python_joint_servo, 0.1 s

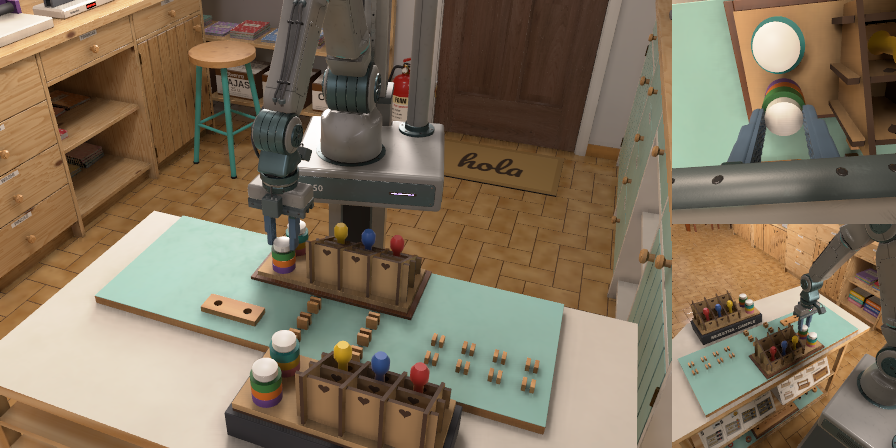R joints 6 22 -6 125 4 33 -2, 451 -80 898, 0 0 -100, 23 97 0, 35. Torso joints 507. Base. Camera 1424 162 1592, -83 -12 -55, -14 99 0
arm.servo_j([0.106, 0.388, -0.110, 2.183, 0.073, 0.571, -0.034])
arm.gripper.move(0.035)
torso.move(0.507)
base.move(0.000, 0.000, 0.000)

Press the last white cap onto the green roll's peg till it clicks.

arm.servo_j([0.108, 0.409, -0.107, 2.184, 0.076, 0.553, -0.037])
arm.gripper.move(0.025)
